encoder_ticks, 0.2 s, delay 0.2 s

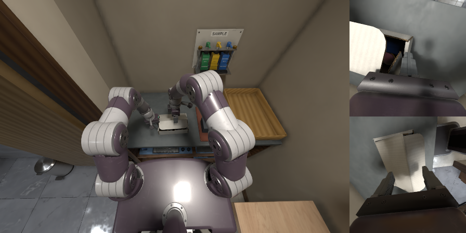R joints -24 30 26 86 -1 37 -68, 451 -16 1050, 1 0 -100, -100 -5 -1, 74. L joints -2 33 51 72 31 26 -23, 449 123 930, 1 -22 -97, -4 97 -22, 0. Torso joints 846. Base. Camera 12 -1 1710, 55 -1 -83, -2 -100 0
1774,2394,2343,3023,2042,2474,1270,74,2021,2426,2631,2871,2401,2339,1781,0,846,0,0,2048

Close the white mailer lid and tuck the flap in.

1775,2416,2351,3012,2044,2456,1264,70,2020,2438,2628,2866,2394,2337,1789,0,846,0,0,2048
